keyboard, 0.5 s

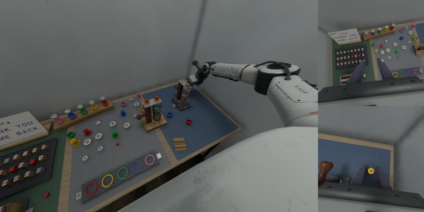R 223 519 668, -22 87 45, 90 0 44, 37. L -442 223 111, -16 93 34, 91 0 42, 49. Base. Head -25 48. Camera 1358, 0 74 67, 100 0 0

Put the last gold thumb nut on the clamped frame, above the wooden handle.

R> d4 f17 s4 q9
